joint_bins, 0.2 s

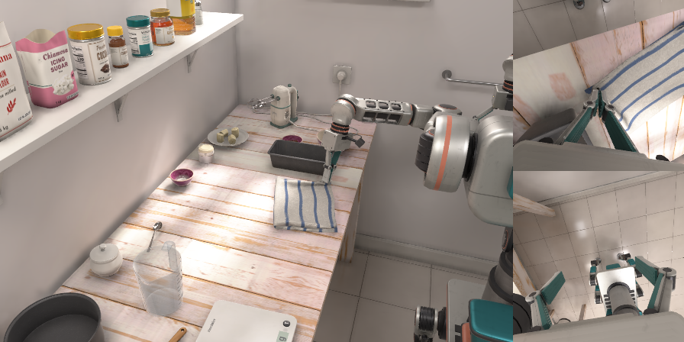R joints 123 0 -94 84 -101 107 -131, 489 74 996, 0 0 -100, 0 -100 0, 144. L joints 90 -9 87 118 -61 -102 165, 311 620 834, -23 12 -97, -84 47 26, 2. Torso joints 204. Camera -1096 384 1720, 80 29 -52, 34 -94 -1

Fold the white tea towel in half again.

128 128 128 128 128 128 128 255 127 128 129 128 129 129 128 9 128
